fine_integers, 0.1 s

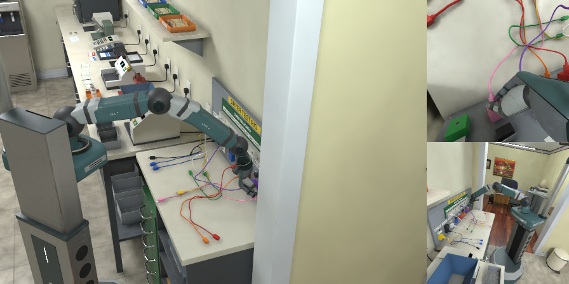R 429 -608 908, 1 -77 -63, 27 61 -74, 0, tips 21 40 123, 15 61 126, 6 45 63. Base. Camera -946 -1194 2007, 75 44 -50, 50 -86 0
42878,-60834,90776,3729,27087,-12798,0,2097,3998,12306,1536,6144,12555,644,4512,6266,0,0,0

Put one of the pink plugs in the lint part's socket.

42839,-60771,90690,4046,26810,-13018,0,1962,6598,11052,2145,3084,11134,639,4518,6263,2,-1,-3
